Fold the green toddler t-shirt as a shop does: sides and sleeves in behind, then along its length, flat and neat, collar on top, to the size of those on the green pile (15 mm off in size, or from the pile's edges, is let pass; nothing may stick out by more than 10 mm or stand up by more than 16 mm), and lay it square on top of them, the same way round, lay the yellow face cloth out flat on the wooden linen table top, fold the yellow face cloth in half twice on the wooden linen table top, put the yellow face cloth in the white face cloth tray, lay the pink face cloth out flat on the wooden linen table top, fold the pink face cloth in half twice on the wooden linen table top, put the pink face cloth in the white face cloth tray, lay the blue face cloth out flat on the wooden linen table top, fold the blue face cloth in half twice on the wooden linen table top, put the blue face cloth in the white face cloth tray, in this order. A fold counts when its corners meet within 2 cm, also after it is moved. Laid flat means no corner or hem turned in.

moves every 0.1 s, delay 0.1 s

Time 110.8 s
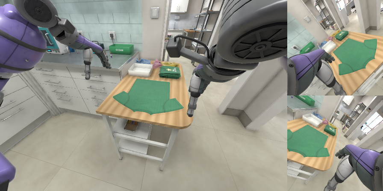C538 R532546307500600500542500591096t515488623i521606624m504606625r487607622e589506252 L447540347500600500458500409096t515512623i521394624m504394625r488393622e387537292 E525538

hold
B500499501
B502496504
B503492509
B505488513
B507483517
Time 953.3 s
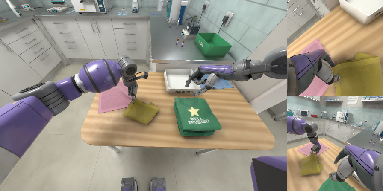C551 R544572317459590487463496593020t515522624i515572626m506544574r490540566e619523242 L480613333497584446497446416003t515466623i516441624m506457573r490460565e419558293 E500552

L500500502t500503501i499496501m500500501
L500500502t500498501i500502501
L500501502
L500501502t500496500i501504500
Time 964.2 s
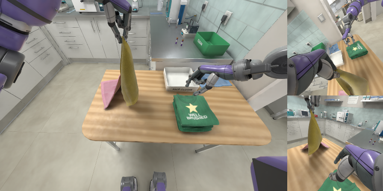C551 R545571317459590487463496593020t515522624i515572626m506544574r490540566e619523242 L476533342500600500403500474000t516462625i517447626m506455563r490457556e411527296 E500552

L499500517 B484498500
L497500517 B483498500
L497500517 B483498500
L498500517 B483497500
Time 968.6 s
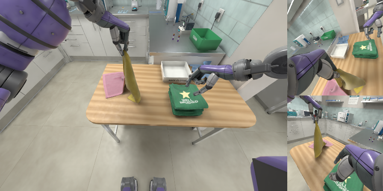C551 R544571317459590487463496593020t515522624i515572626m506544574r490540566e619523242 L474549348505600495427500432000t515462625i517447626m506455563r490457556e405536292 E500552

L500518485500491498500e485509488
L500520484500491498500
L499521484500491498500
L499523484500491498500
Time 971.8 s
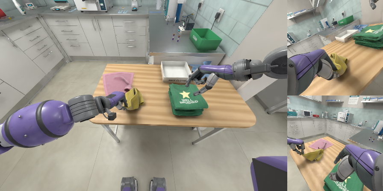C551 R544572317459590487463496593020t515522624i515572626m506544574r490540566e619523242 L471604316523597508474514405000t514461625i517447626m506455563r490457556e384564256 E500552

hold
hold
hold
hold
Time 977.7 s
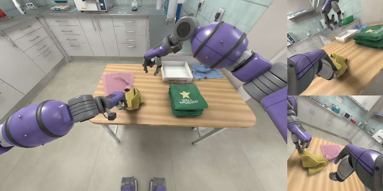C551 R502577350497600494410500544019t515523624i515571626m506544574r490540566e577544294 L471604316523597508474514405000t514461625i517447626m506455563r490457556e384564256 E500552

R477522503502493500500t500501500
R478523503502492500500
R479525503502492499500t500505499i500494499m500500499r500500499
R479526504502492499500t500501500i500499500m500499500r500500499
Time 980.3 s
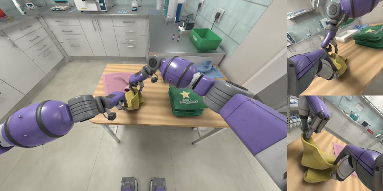C551 R483610349500600500401500514013t515527624i515567625m506543574r490540566e558559296 L471604316523597508474514405000t514461625i517447626m506455563r490457556e384564256 E500552

Rt500504499i500496499r500501500
Rt500510498i501491498m500500497r500501498
Rt500500501i500499500m500499500r499500500
Rt500503500i500497500m500500499r500500499
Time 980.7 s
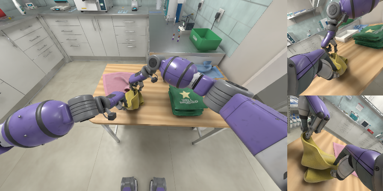C551 R483610349500600500401500514001t515535623i516559624m506543572r490541565e558558296 L471604316523597508474514405000t514461625i517447626m506455563r490457556e384564256 E500552

Rt500495501i499505501m500500502r500499501
Rt500504499i500496499m500501500
Rt500498501i500502501m500500501r500500501
Rt500503500i500498500
Rt500499501i500502501
Rt500502500i500498500
Rt501509497i502491497m500500498r500500498
Rt500501500i500499500m499500500r500499500
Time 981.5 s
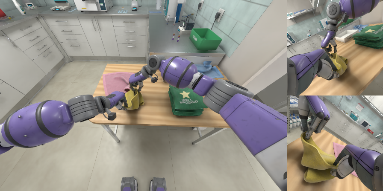C551 R483610349500600500401500514003t515534624i516560625m507543574r490540566e558558296 L471604316523597508474514405000t514461625i517447626m506455563r490457556e384564256 E500552

Rt500506498i500495498m500500499r500500499
Rt501511496i502490496m500500497r500500497
Rt502516494i503485494
Rm500500497r500500497
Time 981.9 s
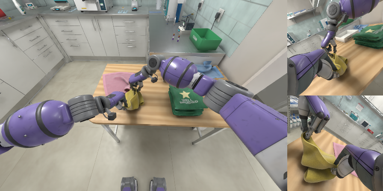C551 R483610349500600500401500514000t516539623i516555624m506544572r490540564e558558296 L471604316523597508474514405000t514461625i517447626m506455563r490457556e384564256 E500552

Rm500500497r500500497
Rm500500497
Rt500515494m500500497r500501497
Ri501486494m500500497r500501497
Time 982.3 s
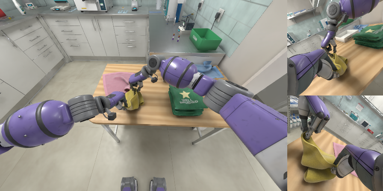C551 R483610349500600500401500514000t517539623i518555624m506544568r490540560e558558296 L471604316523597508474514405000t514461625i517447626m506455563r490457556e384564256 E500552

Rm500500497
Rm500500497r500501498
Rm500501498
Rr500501499
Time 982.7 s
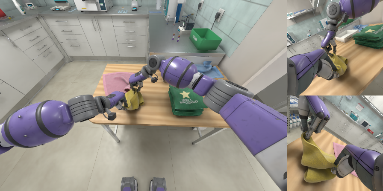C551 R483610349500600500401500514000t516539623i516555624m506544564r490542557e558558296 L471604316523597508474514405000t514461625i517447626m506455563r490457556e384564256 E500552

Rm500501499r500501499
hold
R502498500500501500500 L500498501
R504494501499503500500 L500494504
R507490503498506501500 L500490506499501499500
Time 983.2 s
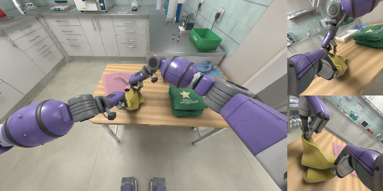C551 R484609349500600499401500516000t516539623i516555624m507545563r490543555e559558296 L471603316523597508474514405000t514461625i517447626m506455563r490457556e384564257 E500552

R509487505498508501500 L500488508
R510485505498509501500 L499486509499501499500
R510484505498510501500 L499485510499501500500
R511483505497511501500 L499483512499502500500
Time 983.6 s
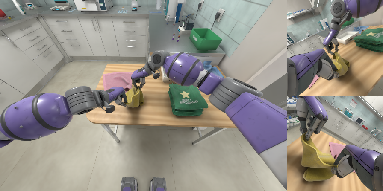C551 R487604351498600497404499527000t516540623i516555624m507545563r490543555e562557296 L471598319525597506472513405000t514462625i517447626m506455563r490457556e384562259 E500552

R511482506497512501500e513489500 L499482513499502500500
R512480506497512501500 L499481515499502499500
R512479506497513501500 L499481516498502499500
R512477507497513502500 L500480517e503488514
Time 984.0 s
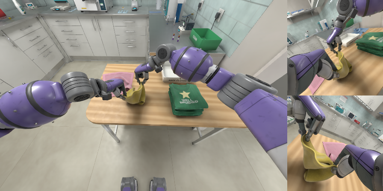C551 R492597353496600493409499543000t515540623i516555624m507545563r490543555e567553296 L470591325525597504470511405000t514462625i517447626m506455563r490457556e385559263 E500552

R512477507497514502500 L500479517499502500500e503488514
R512477507497514501500 L499478519499502500500
R512477507497514501500 L499478520498502499500
R511476507497514502500 L499478520
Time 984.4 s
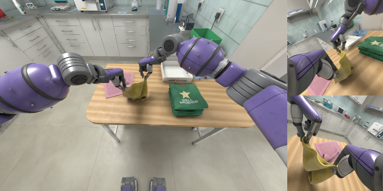C551 R496587356492599491420499559000t515540623i516555624m507545563r490543555e572549295 L470582332526597501467510406000t514462625i517447626m506455563r490457556e386555269 E500552

R511475507498514503500 L499479521499501500500
R510476506499513503500 L499479522
R510476506500512503500 L499479523
R509476506500512502500 L499479523
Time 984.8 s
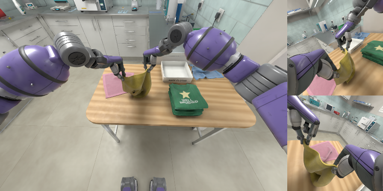C551 R501577358486599490433498574000t515540623i516555624m507545563r490543555e575545295 L470574341526597499466508406000t514462625i517447626m506455563r490457556e390551275 E500552

R508477506500512502500 L500480522499500501500
R508477506499512502500 L500480523
R508478505499511503500 L500482522
R507480504500510503500e506489499 L499483521
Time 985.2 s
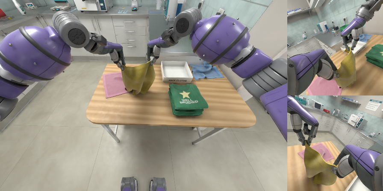C551 R504567361481598492448496585000t515540623i516555624m507545563r490543555e578540294 L469565351525597498466507406000t514462625i517447626m506455563r490457556e396547283 E500552

R506481504500510502500 L499483521500499500500
R505482504500509502500 L499484520
R505484504500508502500 L500486518
R505485504500507502500 L500488517500500500500
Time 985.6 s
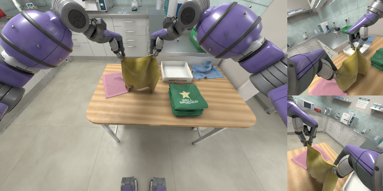C551 R506560363477597495458495591000t515540623i516555624m507545563r490543555e580537294 L469559358525597498466507406000t514462625i517447626m506455563r490457556e399544287 E500552

R503487503499506501500 L500490514
R502491502500505501500 L499492510
R500495501 L500496505
L500499502500500501500
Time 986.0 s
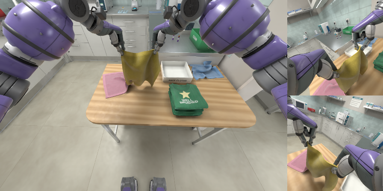C551 R507555364475597497466494594000t514540622i516555624m507545563r490543555e580535294 L469555363525597497466506406000t514462625i517447626m506455563r490457556e403541290 E500552

hold
hold
hold
hold
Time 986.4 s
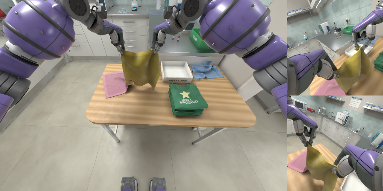C551 R507555364475597497466494594000t514540622i516555624m507545563r490543555e580535294 L469555363525597497466506406000t514462625i517447626m506455563r490457556e404541291 E500552

hold
hold
hold
hold
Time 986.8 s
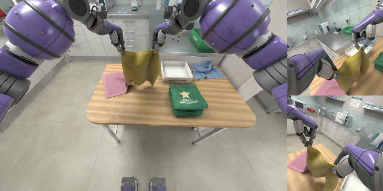C551 R507555364475597497466494594000t514540622i516555624m507545563r490543555e580535294 L469555363525597497466506406000t514462625i517447626m506455563r490457556e404541291 E500552

hold
hold
hold
hold
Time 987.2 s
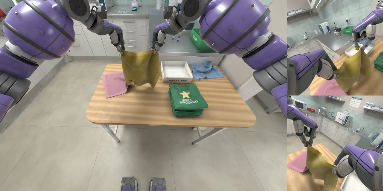C551 R507555364475597497466494594000t514540622i516555624m507545563r490543555e580535294 L469555363525597497466506406000t514462625i517447626m506455563r490457556e404541291 E500552

hold
hold
hold
hold
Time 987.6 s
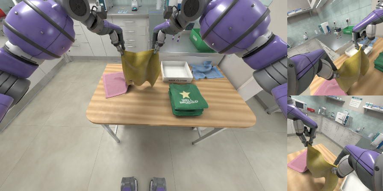C551 R507555364475597497466494594000t514540622i516555624m507545563r490543555e580535294 L469555363525597497466506406000t514462625i517447626m506455563r490457556e404541291 E500552

R501500500500502500500
R501500499500505500500 L500501499500499499500
R502501499500507500500
R502501499501508500500 L500501499500498500500
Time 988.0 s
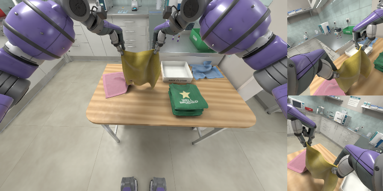C551 R508555364475597498471494596000t514540622i516555624m507545563r490543555e581535294 L469556363525597497467506406000t514462625i517447626m506455563r490457556e403541290 E500552

R502501498501509500500 L500501499
R502502498501510500500 L500502498501498500500
R502503498500510500500 L499504497
R501503497500510500500 L500504497501498500500
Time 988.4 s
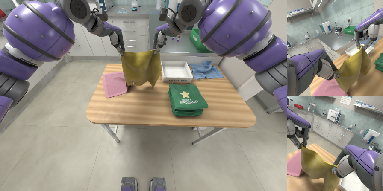C551 R508556363475597502482493598000t514540622i516555624m507545563r490543555e581535294 L469556363525597499469507405000t514462625i517447626m506455563r490457556e403542290 E500552

R501503497501511500500 L500504497
R502504496501512500500 L500505496501498499500
R503505496501510500500e502499499 L500506495501498499500
R502505495501508500500 L500507494
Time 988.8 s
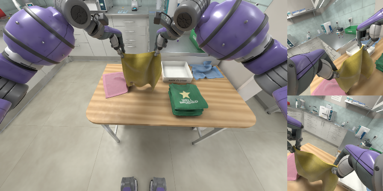C551 R509558362476597508500492600000t514540622i516555624m507545563r490543555e582536293 L469558361526597501472508404000t514462625i517447626m506455563r490457556e401544288 E500552

R502507494502504500500 L500508493501499499500e493502494
R502510492 L499510491
R501512489501500500500 L499511489501499499500
R501513487501500501500 L500514486502499499500
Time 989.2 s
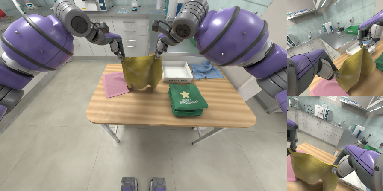C551 R510561359476596511503490599000t514540622i516555624m507545563r490543555e584538292 L469562358527596502473510404000t514462625i517447626m506455563r490457556e398545285 E500552

R501516484502500501500 L500517484
R500518482 L500518482501500499500
R500520481502500500500 L500519481501500499500
R500521480501500501500 L500521480502500498500
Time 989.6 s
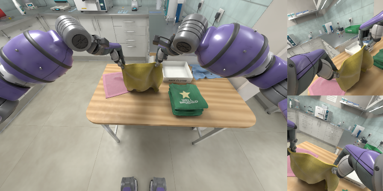C551 R510567353475596513503488599000t514540622i516555624m507545563r490543555e587541289 L469568352528596505474512404000t514462625i517447626m506455563r490457556e394549281 E500552

R500521480502500501500 L500521479
R500522479 L500522478501499499500
R500522480502499501500e509510489 L500521479501499499500
R500522480 L500522481501499499500
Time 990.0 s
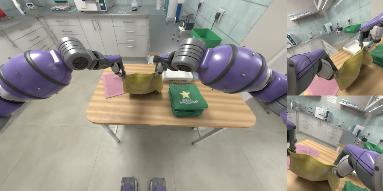C551 R510576345474595515504485599000t514540622i516555624m507545563r490543555e591546284 L469577343530595507475515404000t514461625i517447626m506455563r490457556e390553274 E500552

R500520482501500501500 L500521482502500498500
R500520483502499501500 L500521483
R501520484502498501500 L499520483501501498500
R501521484502498501500 L500519484501501498500
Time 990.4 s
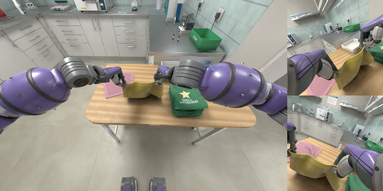C551 R510584338472594518502482598000t514540622i516555624m507545563r490543555e594551280 L469585336532594509476518405000t514461625i517447626m506455563r490457556e386557267 E500552

R501520484501498502500 L500520484501501498500e492503485
R501521484501498502500 L500520484501501498500
R501520485502498502500 L500520485501501498500
R501520485e506507488 L501519485501501498500
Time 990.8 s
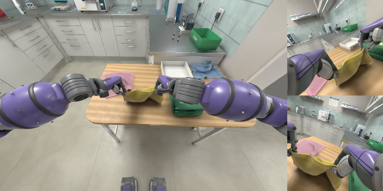C551 R510593331470593519500480598000t514540622i516555624m507545563r490543555e597555274 L469593329535593510475520405000t514461625i517447626m506455563r490457556e383559260 E500552

R501520485501498501500 L500519485501501498500
R501519486501498502500 L500519486501501498500
R501519486501498502500 L500519486501501498500
R501518487502498502500 L500518486501501498500
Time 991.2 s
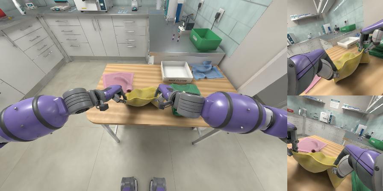C551 R511601325467592520498478598000t514540622i516555624m507545563r490543555e599559269 L469601323537592511474522406000t514461625i517447626m506455563r490457556e382561254 E500552

R501517487 L500517487501501498500
R501516488501498501500 L500516488501501498500
R500516489501498501500 L500515489501502498500
R501516489501498501500 L499515489500502498500
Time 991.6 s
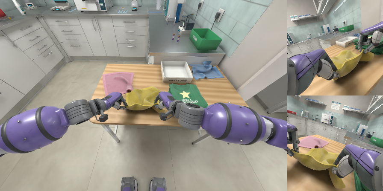C551 R511607320465591521496476597000t514540622i516555624m507545563r490543555e601562264 L469608318540591512473524407000t514461625i517447626m506455563r490457556e381563249 E500552

R501515489501498501500 L500515489500502498500
R501513490501497501500 L500514490500501498500
R500512491501497502500e503502493 L500512491501501498500
R501512491e503501494 L500511491501501498500
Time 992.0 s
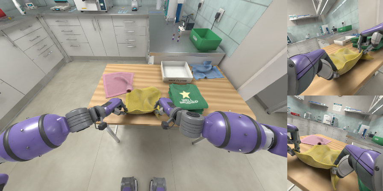C551 R511614315462590521492474596000t514540622i516555624m507545563r490543555e602565259 L470614314543589511472526408000t514461625i517447626m506455563r490457556e380565244 E500552

R501512491501498501500 L500511491500501498500
R500510492 L500510492500501498500
R500509494501499501500 L500509494
R500507495500499501500 L500507495500501499500
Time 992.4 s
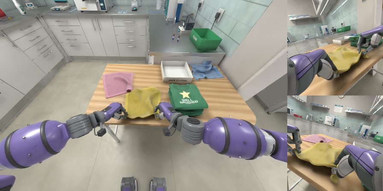C551 R511618312461589521491473596000t514540622i516555624m507545563r490543555e603566256 L470618310546588511471527408000t514461625i517447626m506455563r490457556e380566241 E500552

R501504497500499500500 L500504497500501499500
R500502498
hold
hold
hold
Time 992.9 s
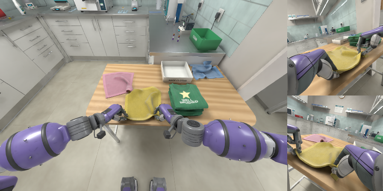C551 R511619311461590521490473596000t514540622i516555624m507545563r490543555e603566255 L470619309547588511470527408000t514461625i517447626m506455563r490457556e380566240 E500552

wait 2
R500500499
R500500498t503514495
Rt502509497i502490497m500500502r500499502
R500500497t501499500i500500499m500499503r500499505
R500500497t501491502i499507502m500499509r500498509
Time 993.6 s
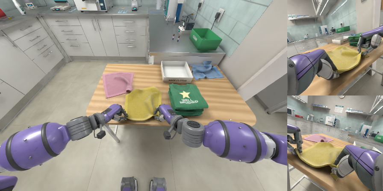C551 R511619311461589521490473596000t514540623i517555624m507545564r490542557e603566255 L470619309546588511470527408000t514461625i517447626m506455563r490457556e380566240 E500552

R500500497m500499506r500498508
R501500498t501488501i499510501r500499505
R500500498t500496500i499503500m500500502r500500502
R500496501498501498500t500494500i500506500r500500501
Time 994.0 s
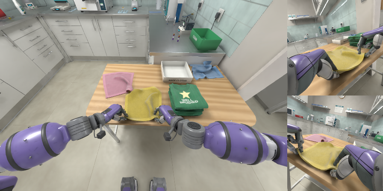C551 R511619309461590521490473596009t515529624i515564625m507544571r490540565e603566255 L470619309546588511470527408000t514461625i517447626m506455563r490457556e380566240 E500552

R500492504496502495500t500498500i500502500m500500502
R500488506495503493500t500495500i500505500m499500502
R499489506494503493500t500498500i500502500
R499489506494503493500t500495500i500505500
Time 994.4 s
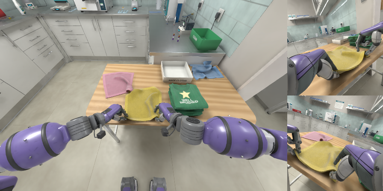C551 R511616311468593517491479597016t515525624i515568625m506544573r490540566e602565258 L470619309546588511470527408000t514461625i517447626m506455563r490457556e380566240 E500552

R500489506494503493500t500498500i500502500m500500501
R502490506494502494500t500496500i500504500
R504492506494502494500
R505493507494502495500t500496500i499503500
